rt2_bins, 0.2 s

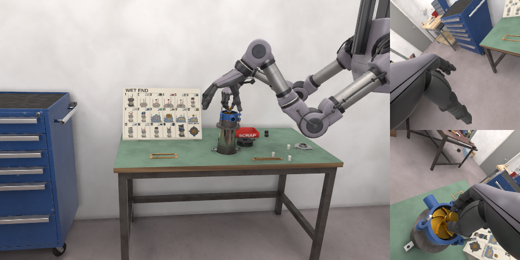R 610 -365 265, 0 -1 -100, 71 70 -1, 20, tips 14 30 124, 22 66 125, 5 65 124, -11 40 62, -27 37 56. L 590 285 412, 0 0 -100, -100 0 0, 96, tips 15 12 123, 26 -105 124, 5 -106 125, -16 -106 122, -40 -102 103. Base. Camera 493 1326 653, 17 -94 -30, -98 -19 4

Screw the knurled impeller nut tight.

0 128 128 128 128 129 45 243 128 128 128 128 128 128 128 126 128 128 128 127 128 128 127 128 128 128 128 128 128 0 128 128 128 128 128 128 128 128 128 128 128 128 128 128 128 128 128 128
